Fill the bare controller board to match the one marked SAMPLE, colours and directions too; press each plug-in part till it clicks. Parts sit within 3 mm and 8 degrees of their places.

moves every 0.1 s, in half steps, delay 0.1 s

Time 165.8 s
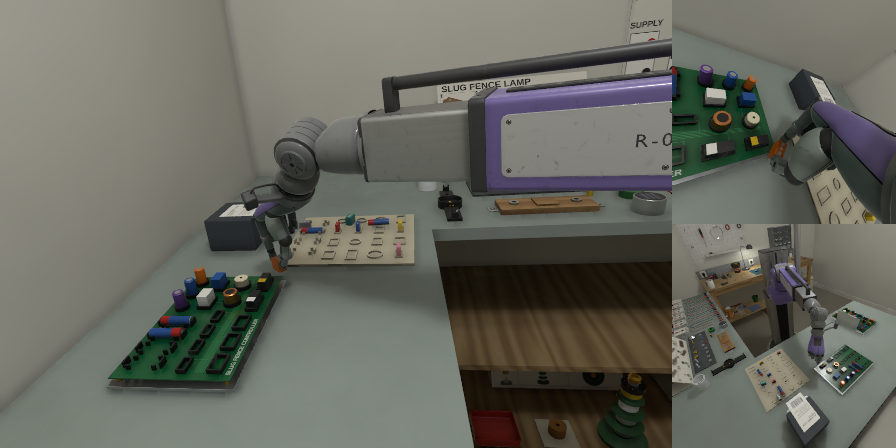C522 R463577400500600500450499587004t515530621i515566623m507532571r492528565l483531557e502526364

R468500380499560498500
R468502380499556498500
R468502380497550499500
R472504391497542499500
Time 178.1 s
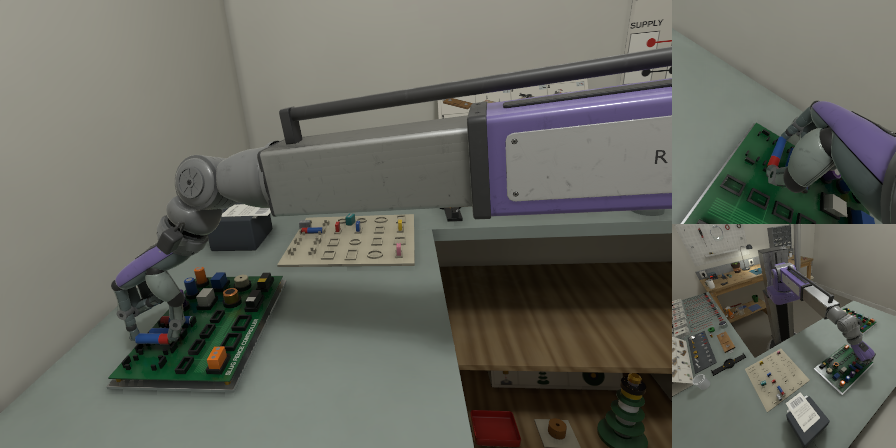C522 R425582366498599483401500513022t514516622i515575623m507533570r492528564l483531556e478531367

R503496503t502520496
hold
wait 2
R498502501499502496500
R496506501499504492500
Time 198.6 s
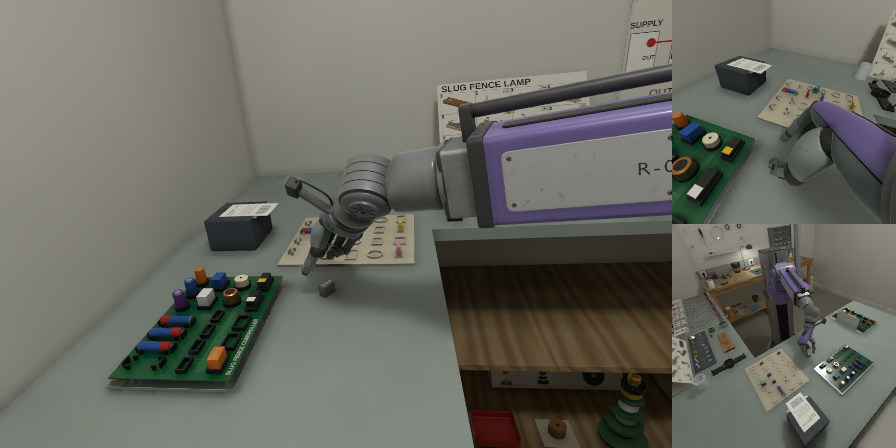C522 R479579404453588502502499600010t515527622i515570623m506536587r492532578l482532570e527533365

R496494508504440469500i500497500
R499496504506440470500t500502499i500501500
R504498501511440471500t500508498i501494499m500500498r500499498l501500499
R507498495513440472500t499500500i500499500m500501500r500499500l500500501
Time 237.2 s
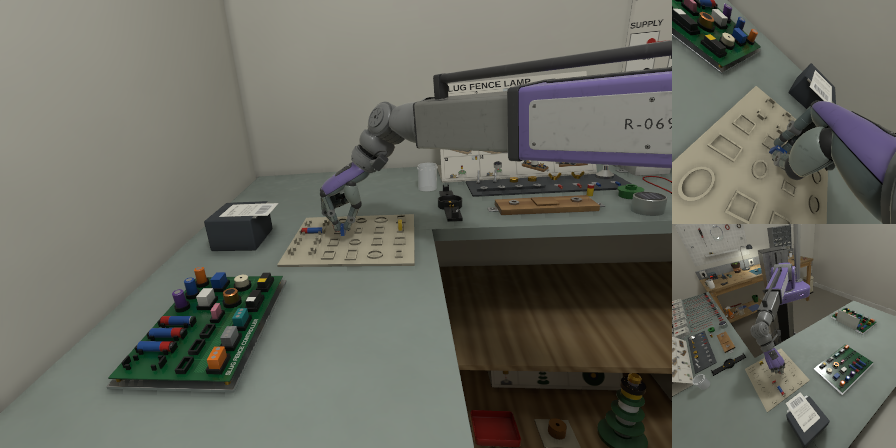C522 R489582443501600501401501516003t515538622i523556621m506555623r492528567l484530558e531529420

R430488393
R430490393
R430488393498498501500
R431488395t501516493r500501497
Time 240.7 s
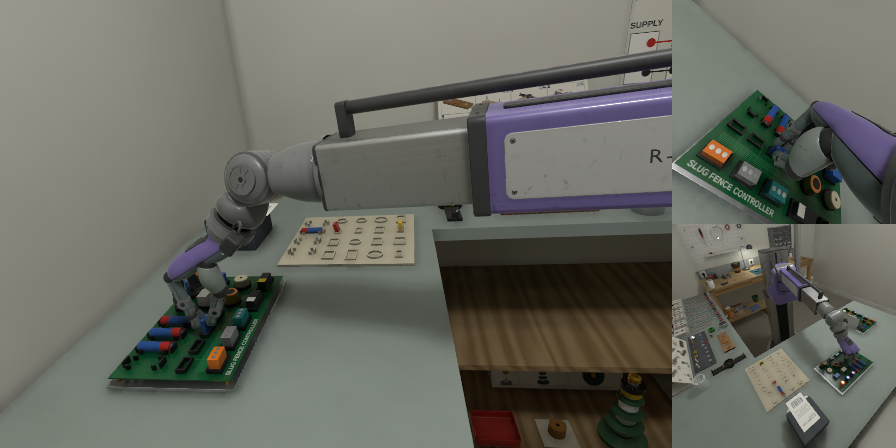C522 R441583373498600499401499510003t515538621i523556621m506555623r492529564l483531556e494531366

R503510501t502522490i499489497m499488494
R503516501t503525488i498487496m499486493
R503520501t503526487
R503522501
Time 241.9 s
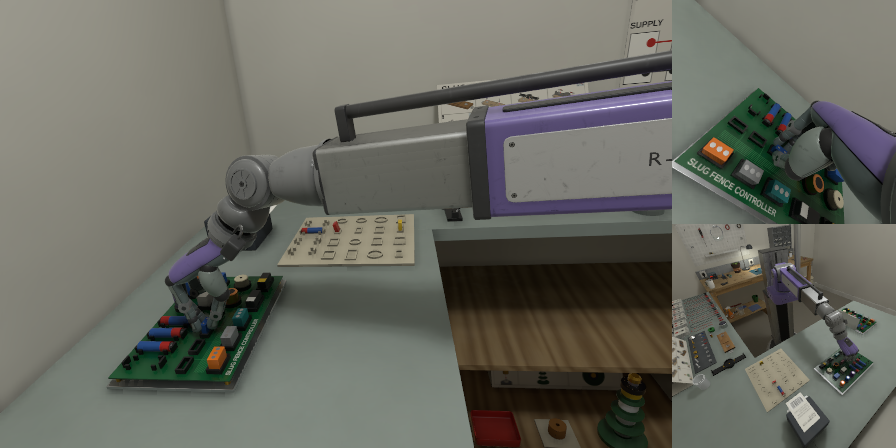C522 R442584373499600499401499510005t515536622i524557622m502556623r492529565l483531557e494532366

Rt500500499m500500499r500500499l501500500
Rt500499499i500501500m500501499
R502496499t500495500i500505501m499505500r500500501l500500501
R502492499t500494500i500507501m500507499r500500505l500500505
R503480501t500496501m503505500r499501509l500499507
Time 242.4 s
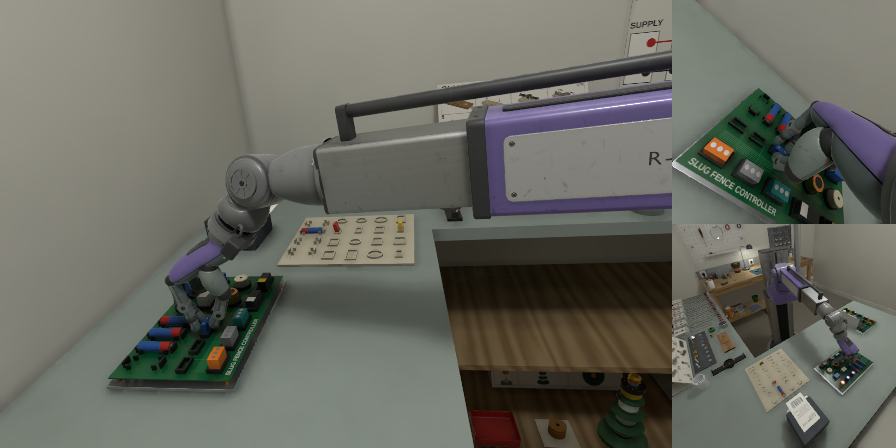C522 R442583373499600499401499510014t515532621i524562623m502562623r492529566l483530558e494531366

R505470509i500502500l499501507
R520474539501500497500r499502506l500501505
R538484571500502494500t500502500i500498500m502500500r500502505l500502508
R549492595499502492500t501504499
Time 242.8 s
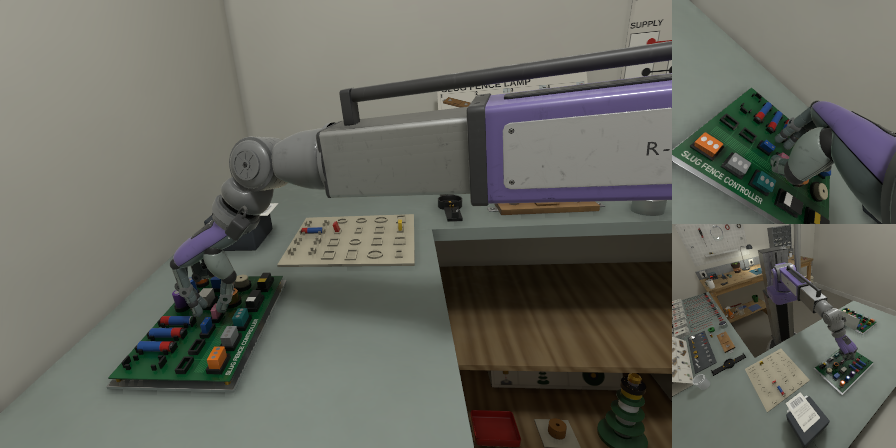C522 R446579381501600499401501511018t515531622i524564623m505564623r491531576l482531566e497527372

R555496606499502492500t501509498i500496500m501497499r500500499l500501502
R556496608499502490500t500501500i500499500m501500500r500500501l500501502
R556496608500502489500t500498501i500501500m500499500
R554498608500502489500r500500501
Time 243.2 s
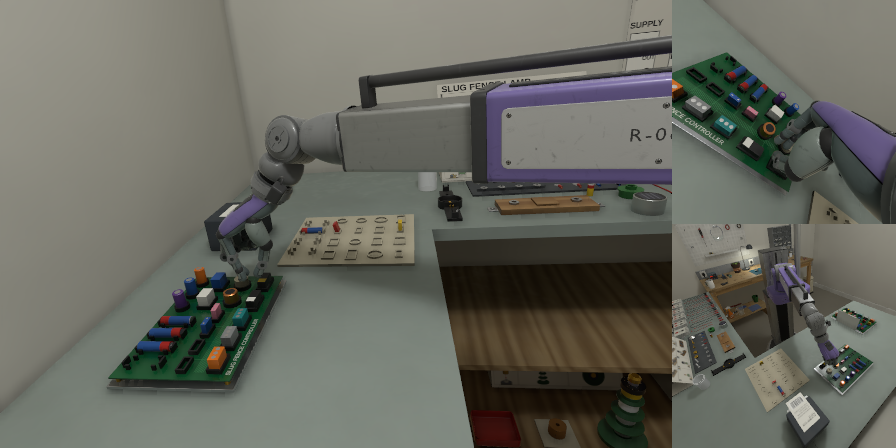C522 R458578404507600498401508512012t515535621i524562623m506563622r491532578l482532570e503525392

R554498610500504487500i500501500
R554498608502504487500
R556498608502502487500
R555500606500502487500
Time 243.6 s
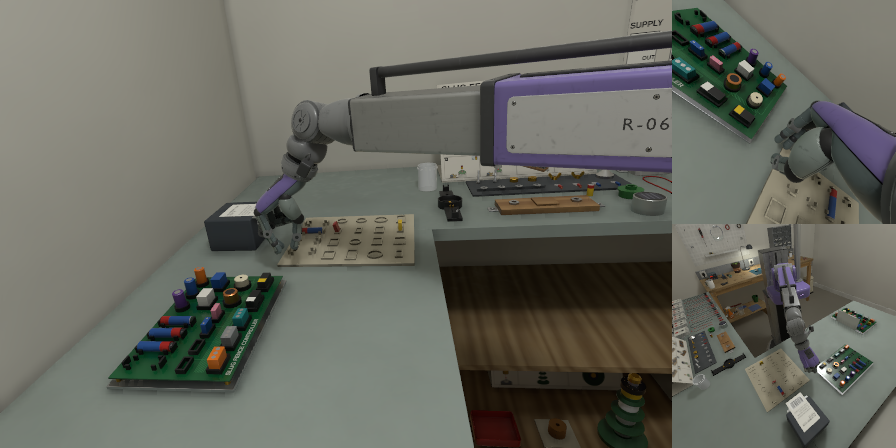C522 R470578428516599497402517514014t515533622i524563623m506562622r491532579l482532570e508523412

R555500606500504487500
R553498606500504489500
R552498604500502489500
R548500593499502492500
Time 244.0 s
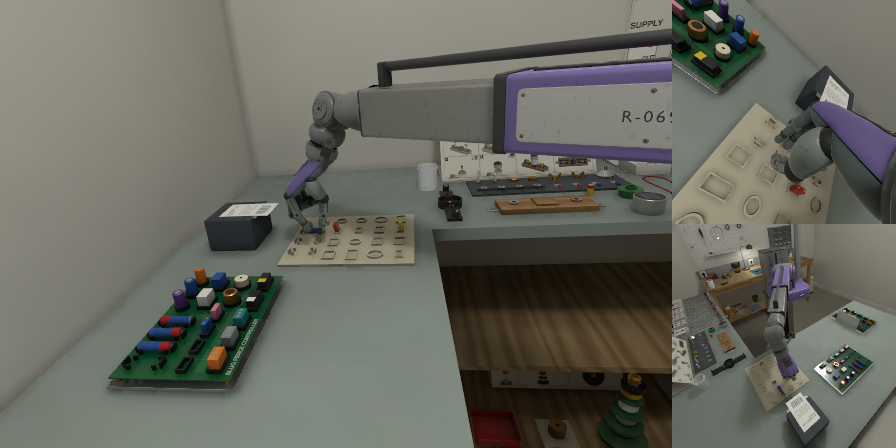C522 R481578451524597496404525516014t515533622i524563623m506562622r491532579l482532570e513522433

R542502581500502494500
R530504553
R518504534501500497500
R510502516
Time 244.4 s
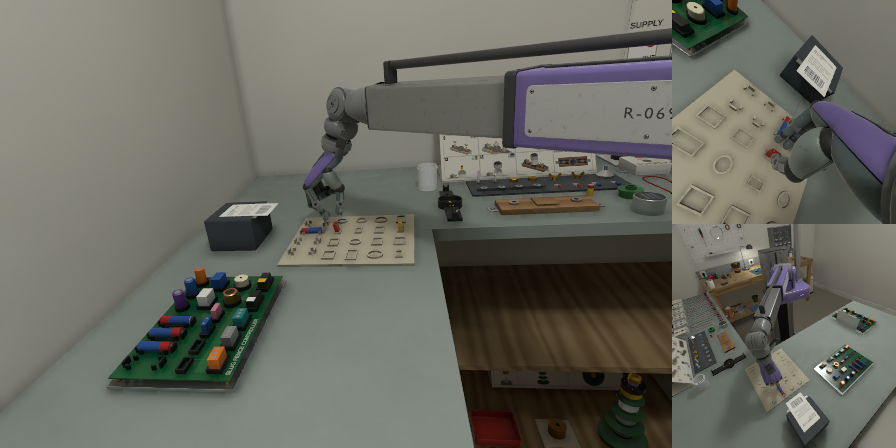C522 R488579464527596495405528517014t515533622i524563623m506562622r491532579l482532570e517523445

hold
hold
hold
hold
hold
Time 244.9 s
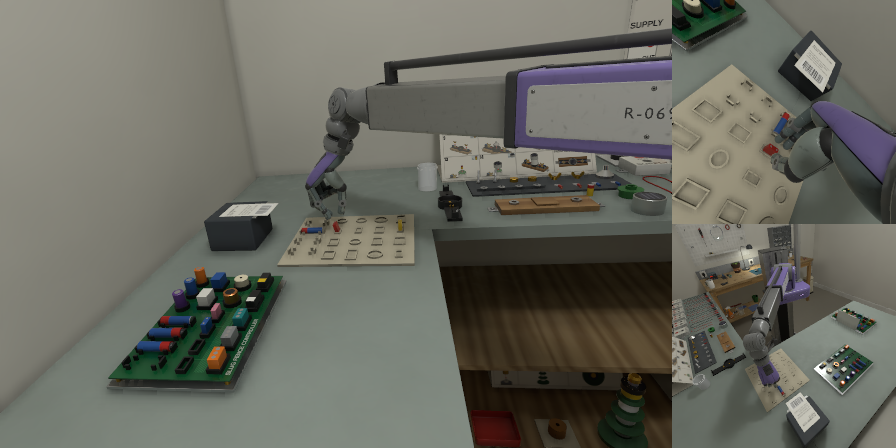C522 R489580464528596495405528517014t515533622i524563623m506562622r491532579l482532570e517523446

R501498496
hold
hold
hold
R499510498
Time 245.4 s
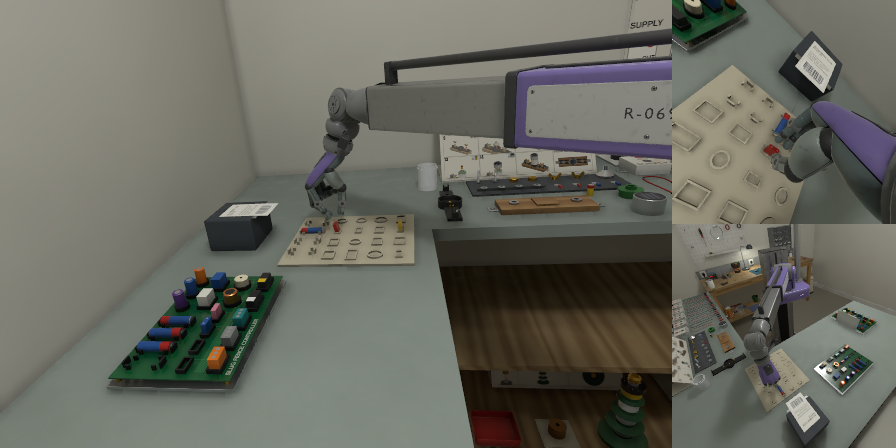C522 R489580464528596495405528517014t515533622i524563623m506562622r491532579l482532570e517523445

R497522499
R497528499
R500524500t500502500m500499500
R502516499t500505500i500497500m500496501
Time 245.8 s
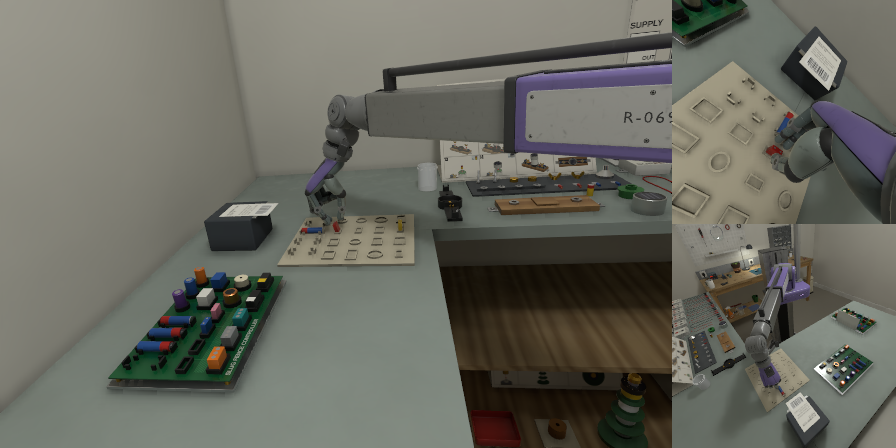C522 R488585464528596495405528517014t515533622i524563623m506562622r491532579l482532570e517528446

R502510499
Rt500505500m500495500
R502500499t500504500i500497499m500494499
Rt500499500i500496499m500498500
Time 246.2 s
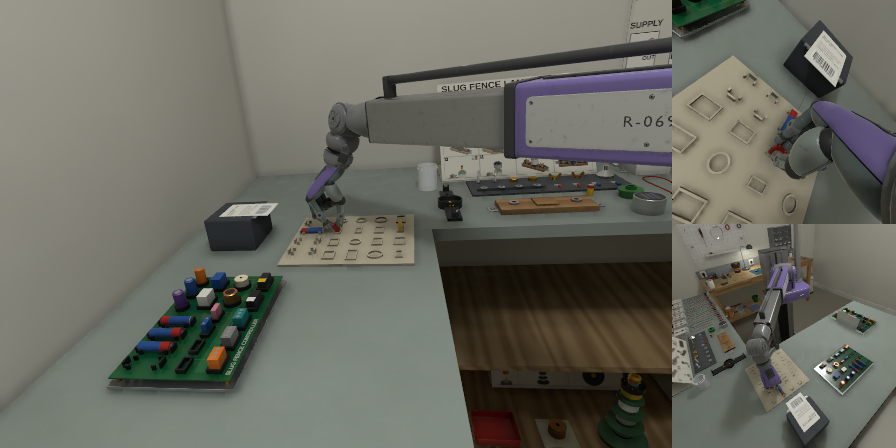C522 R488587464528596495405528517006t515537622i524560622m506558623r491532579l482532570e517529446

R502500499i500498499
Rt500506498i500503501m500497499
Rt501514495i499502500m500494497r500499496l501500498
Rt502518493i499497499m499491496l501499496
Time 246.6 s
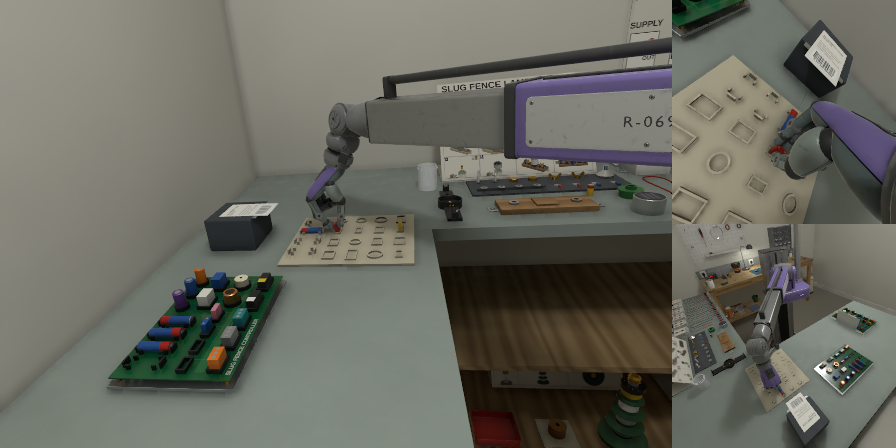C522 R488587464528596495405528517006t515537622i524560622m506557624r491532579l482532570e517529446

R501494497t502517493i499494499m499490495r500499496
R497482491t501515494m499489495r500499496l501499496
R489472476r500499496l502500496
R476472445501498504500r500499496
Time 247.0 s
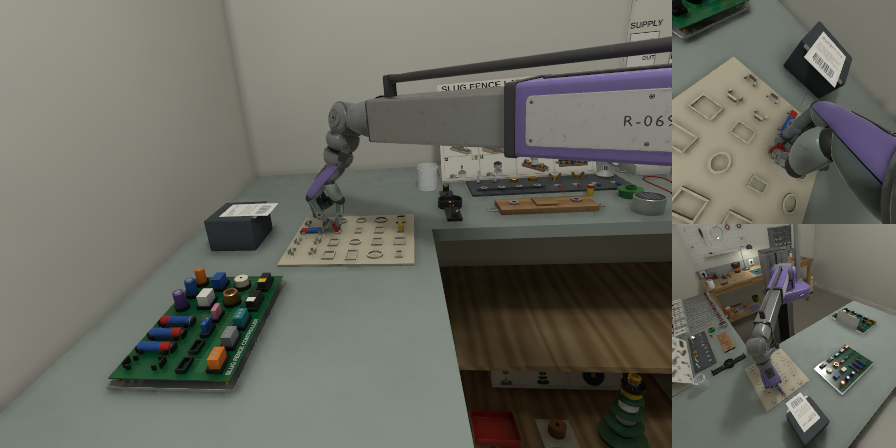C522 R487585463528596495405528517003t516540622i523560622m506556623r492530574l483531565e516527443

R463476414502498506500r500499496l501500496
R453480392501500508500
R448484385501500508500m499491495r500499496l500499496
R447488383501498510500r500499496l500500497
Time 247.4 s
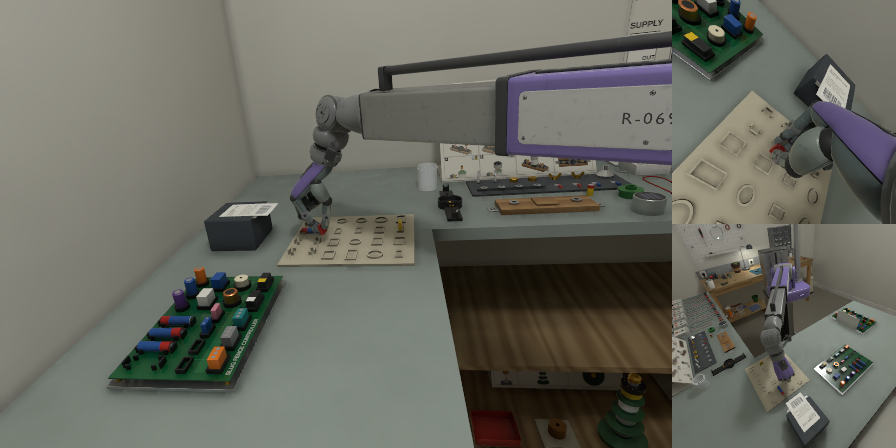C522 R478580444523597497404523516003t516539622i523559622m506556623r492529570l484531560e511524423

R447490381500498513500
R447490381500498513500m500491496r500500496
R447490381500498511500
R447490381500500511500
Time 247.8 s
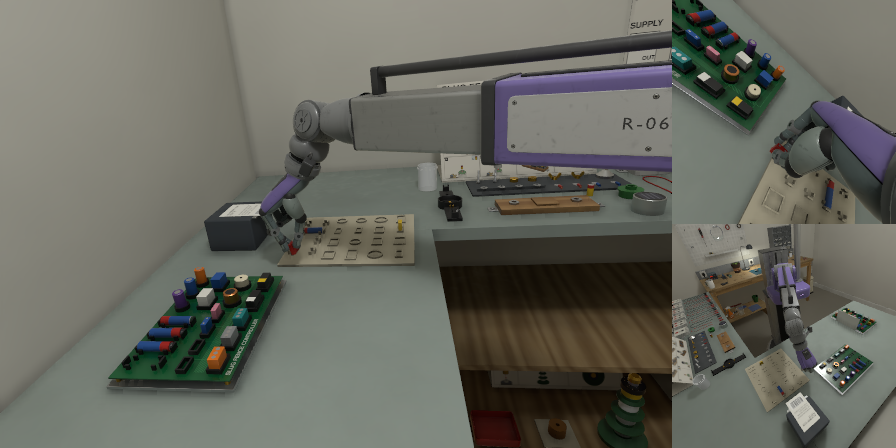C522 R466578418515599499402516515003t516539622i523559622m506556623r492528566l483531557e505523400

R448490385500500513500
R447490383500498513500r500500497
R447490381500498513500
R447490381500498511500
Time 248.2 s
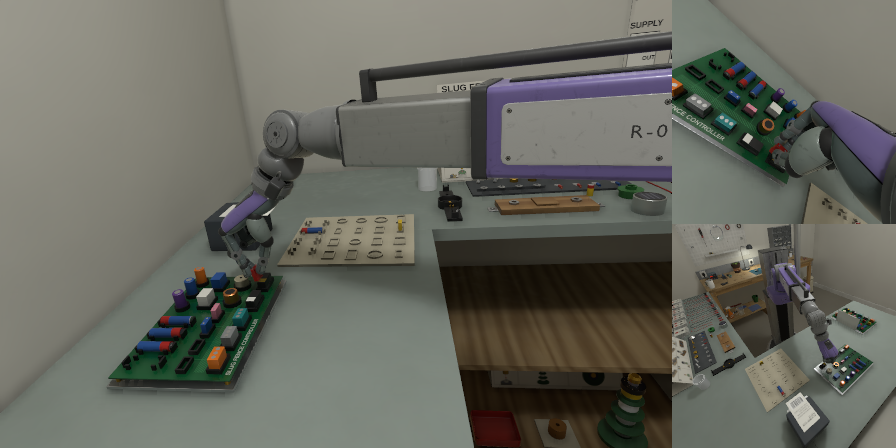C522 R453576392507600500401507514003t516539622i523559622m506556623r492528565l483531557e499523378

R449492387501498508500
R452498396501498508500
R462508418498500507500
R480520450
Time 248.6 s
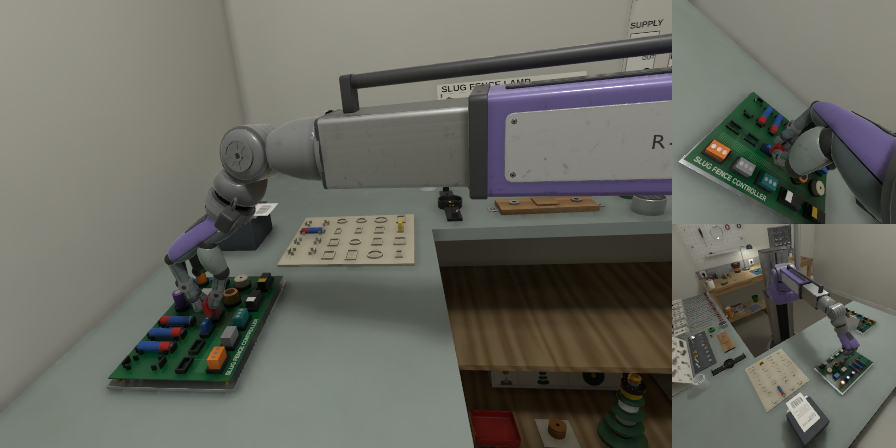C522 R442576369502600501401502513003t516539622i523559622m506556623r492528564l483531557e493525359

R495528485499500503500
R503520501
hold
R503498501
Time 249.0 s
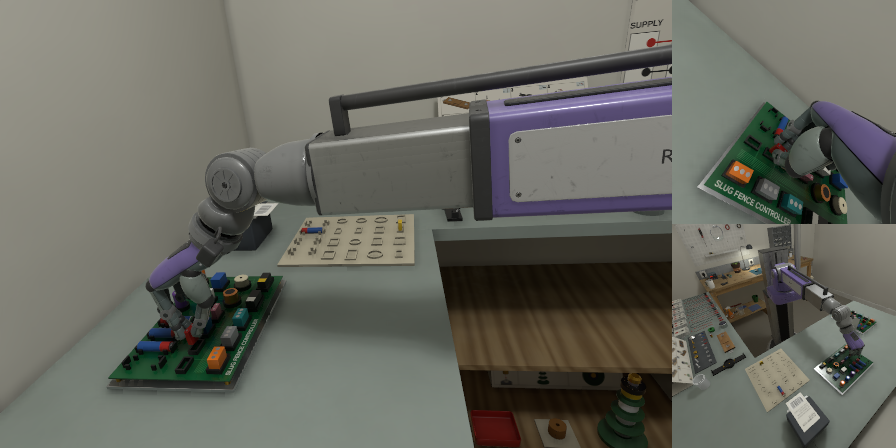C522 R440581365500600500401500514003t516539622i523559622m506556623r492528564l483531557e492529357

hold
hold
hold
R503498503t499515494
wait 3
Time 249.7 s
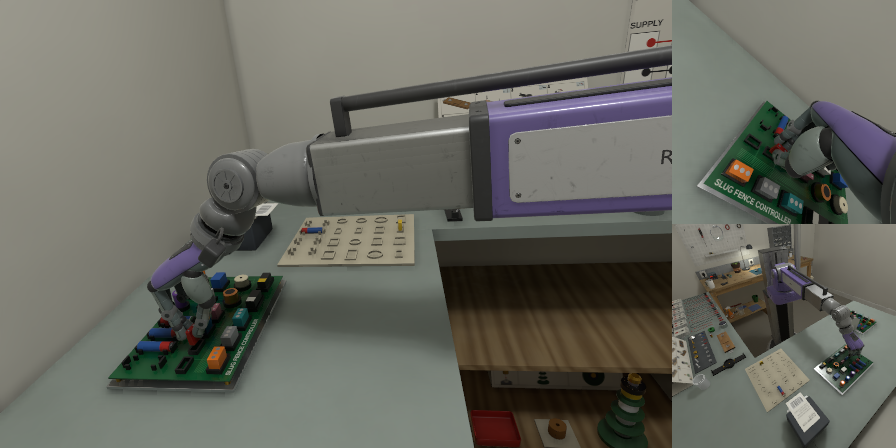C522 R440581365500600500401500514003t515539622i523559622m506556623r492528564l483531557e492528358

R504498501501488508500
R506500500502476516500
R506500500500476517500
R504500501500484513500
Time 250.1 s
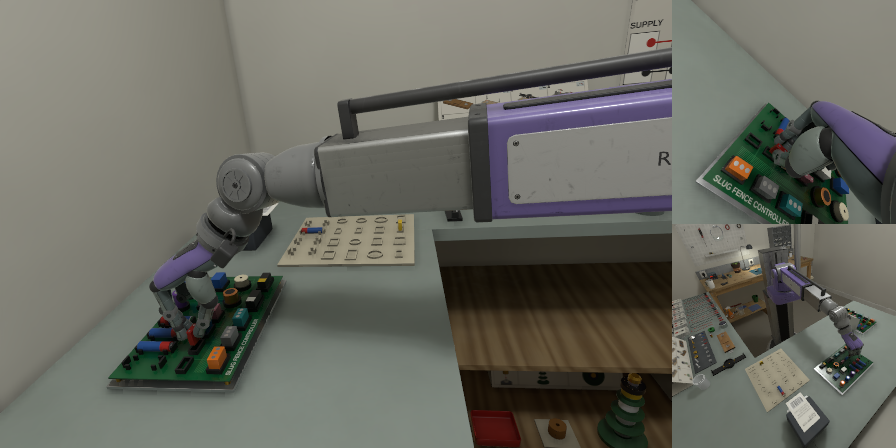C522 R441581365493600500400493503003t515539622i523559622m506556623r492528564l483531557e496531360

R504502501500492506500
R503504501
R503508501
R503512501
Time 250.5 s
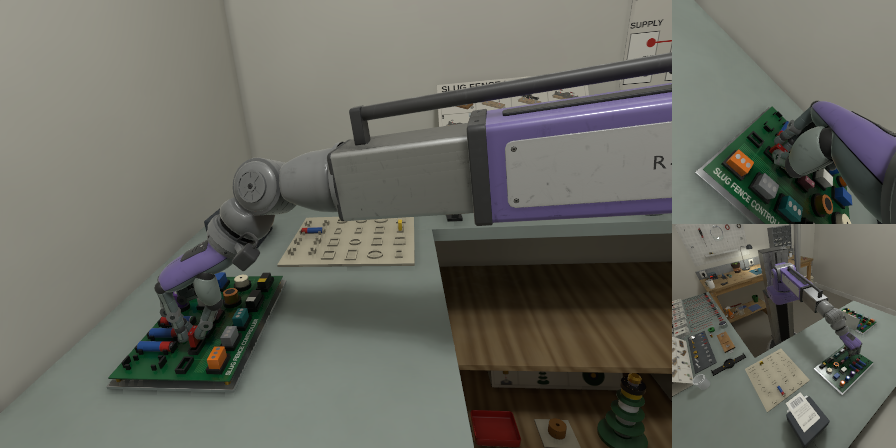C522 R441582365489599500401489497003t515539622i523559622m506556623r492528564l483531557e498533361

R503508501
R503506501
hold
hold
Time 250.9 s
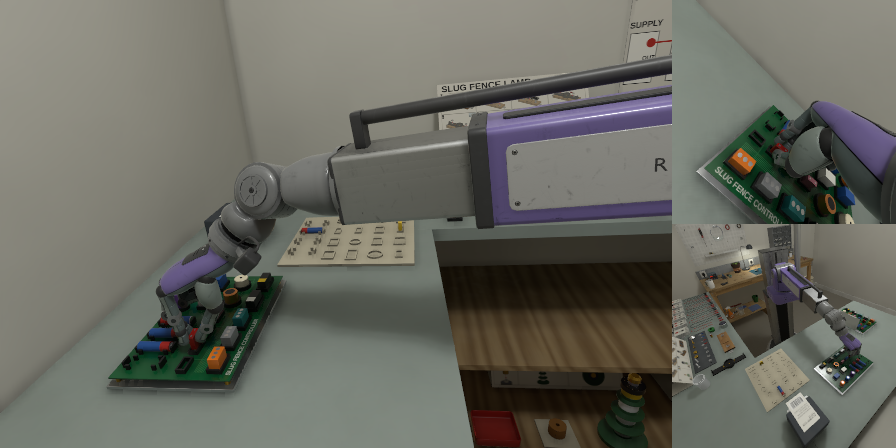C522 R441583365489599500401489497003t515540622i523559622m506556623r492528564l483531557e498533361

R501498502
R501492502
R501490502
R503488501
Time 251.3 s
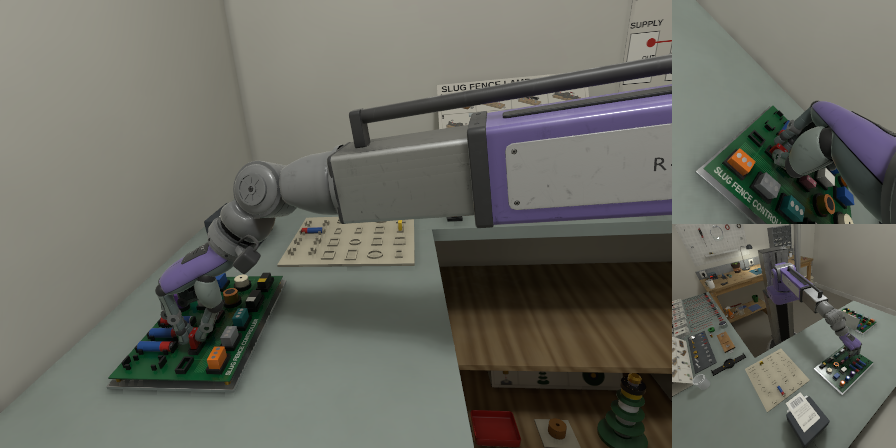C522 R441582365489599500401489497003t515539622i523559622m506556623r492528564l483531557e498532361

hold
hold
hold
R502500499496502499500
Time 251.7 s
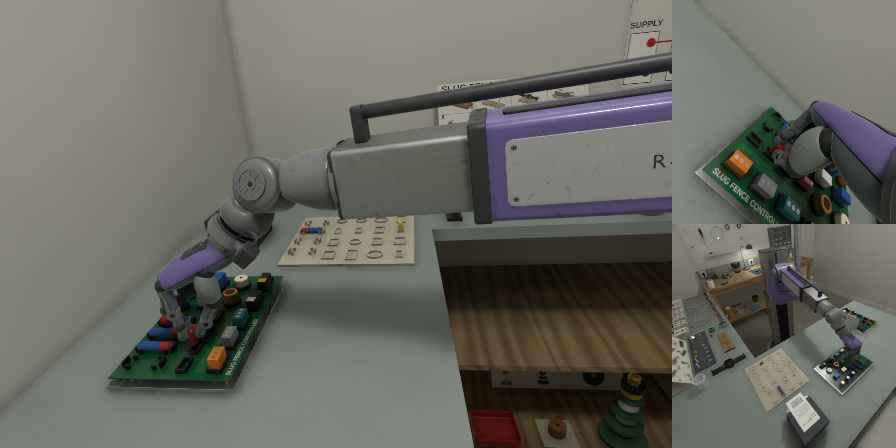C522 R441581365489599500401489497003t515539622i523559622m506556623r492528564l483531557e498531361

R502504499492506496500
R500510500
R500512500
R502508499498500501500t500514494
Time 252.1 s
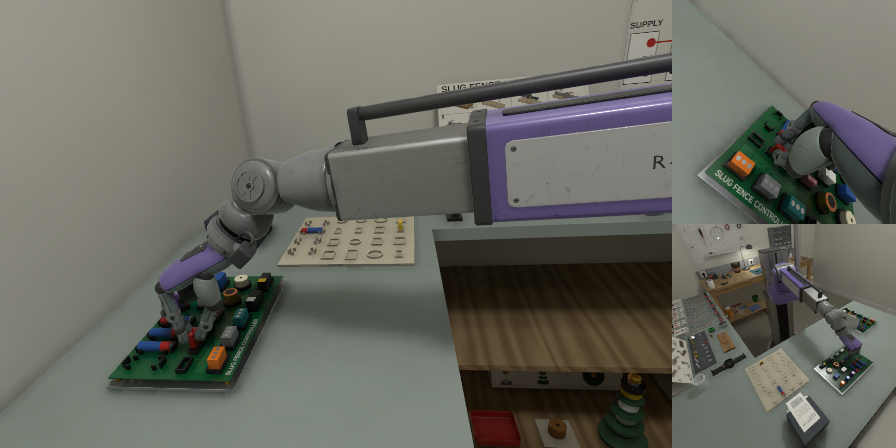C522 R441582364491600497400491500003t515540622i523559622m506556623r492528564l483531557e497533362

hold
hold
R503508501t501517493i499493498m499489495
R503514501t502523488i498489496m499485492
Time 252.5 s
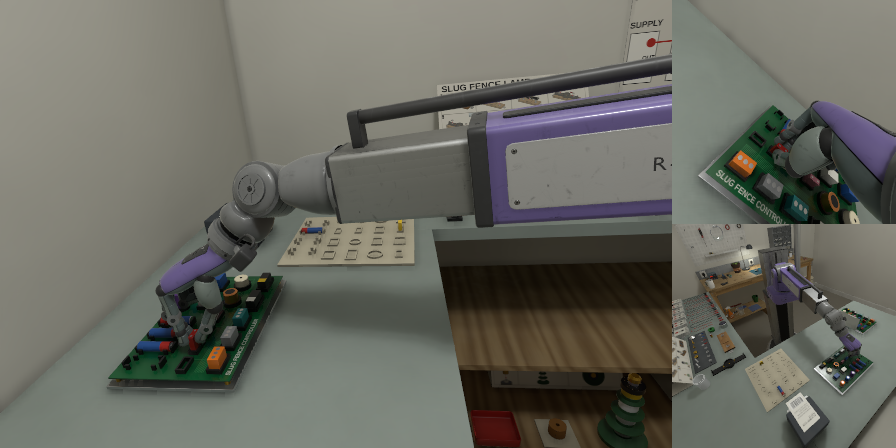C522 R441583364490599496400490500003t515540622i523559622m506556623r492528564l483531557e497533362

R500518500t502524488i498488496
R500520500
R502518499i499490497
hold
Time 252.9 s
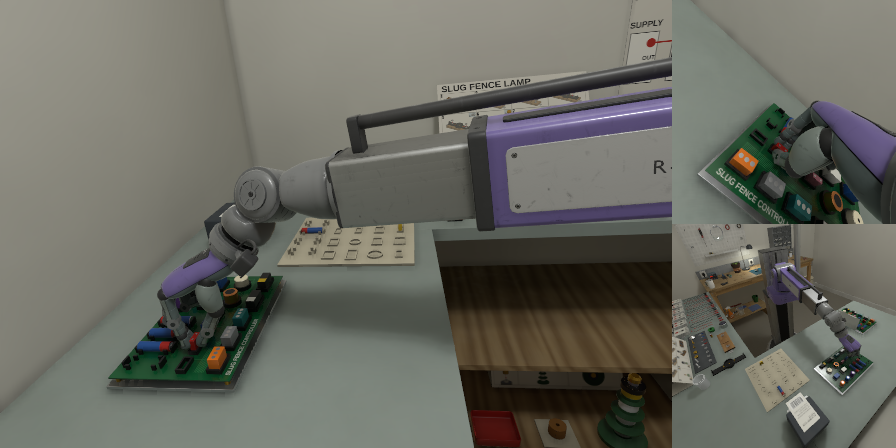C522 R441585365490599496401490500002t516540621i523558622m510556623r492528564l483531557e497535362

hold
R499502498t501518492i498492498m496487494
R499494498t500506497i499497499m498496498r500500499l501500500
R499494498t500500499i500501500m501500500r500500501l500500501
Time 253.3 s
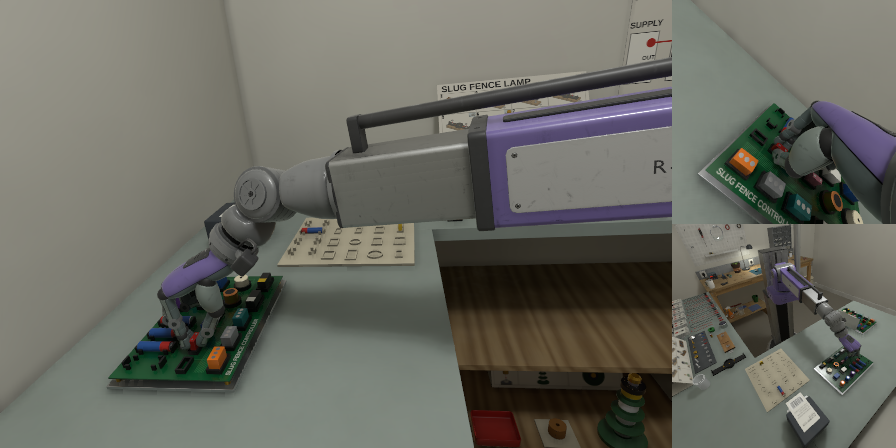C522 R441584365490599496400490500003t516539622i523558622m508556623r492528564l483531557e497534362

Rt500500499m501501500r499500500l500500501
Rt500501500i500502500m501501500r500500499l500500501
Rt501501500i500502500m501501500r500500499l501500500
R503496501t501499500i501506501m501503500l501500500
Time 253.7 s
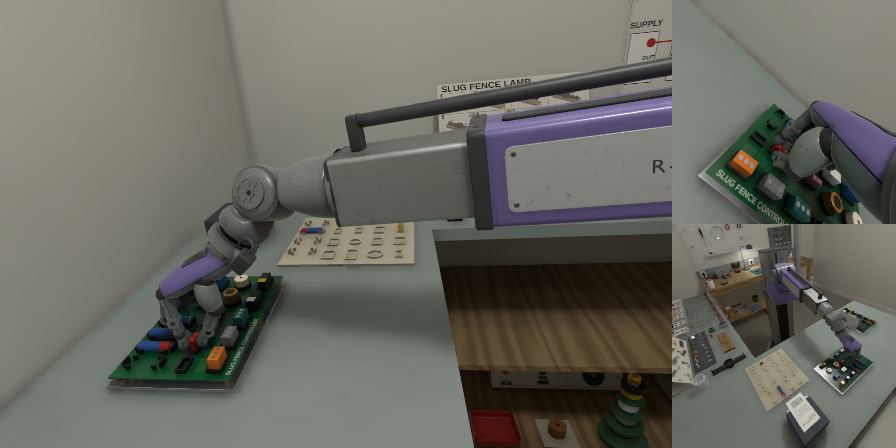C522 R441584364490599496400490500007t516537622i523560622m510558623r492528565l483531557e497534362

R503492501t500495499i501506500m500506499r500500503l500500503
R503478503t499494499i500505500m498505499l499500505
R510468509t499495500m498503500r499502509l499501510
R535474538m498501500l500501506
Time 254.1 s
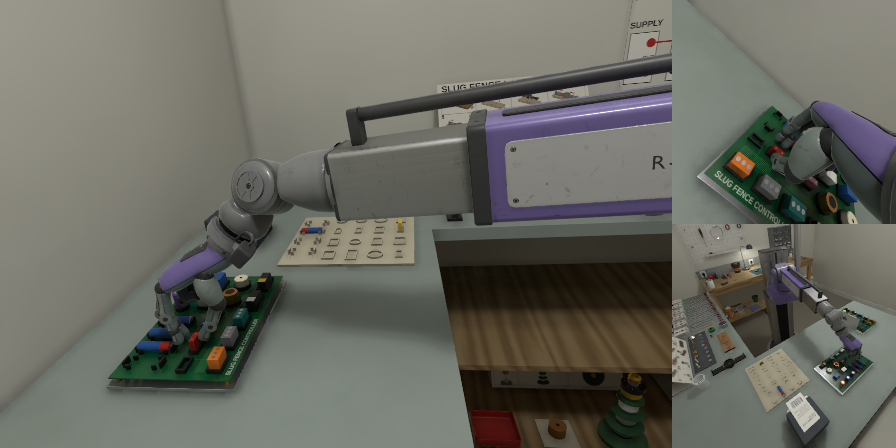C522 R441580365490599496400490500018t516532621i524566623m508564622r492529570l482531562e498531362

R563486569501502497500t499501501m498499501r499503508l500502509
R580492588501504497500i500498500l500501506
R585496595501504497500m499499500
R588498598501504497500t500501500
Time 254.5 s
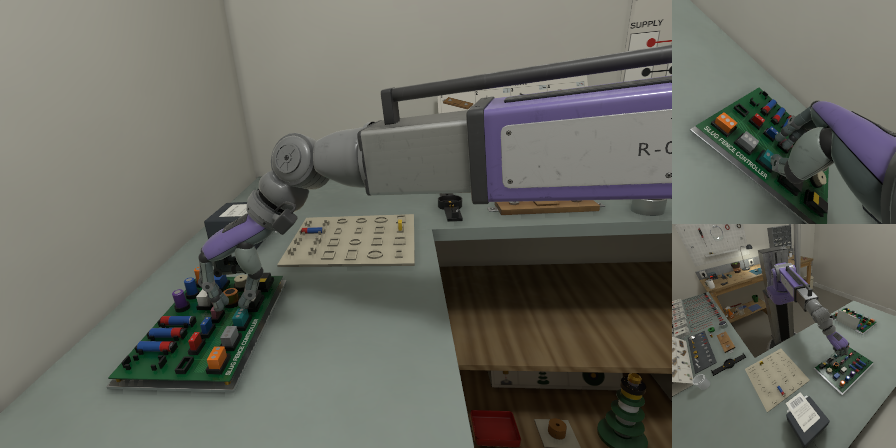C522 R457578382491600497400491502016t515532622i524565623m506563623r491532578l482532570e511529375

R588498598501506496500
R588498598502506495500t501505498m500497499r500499498l501500499
R588498598502506495500t501500500i500501500m500499500r500499500l500500501
R588500598502506495500t500499500i500498500m500501500l500500501
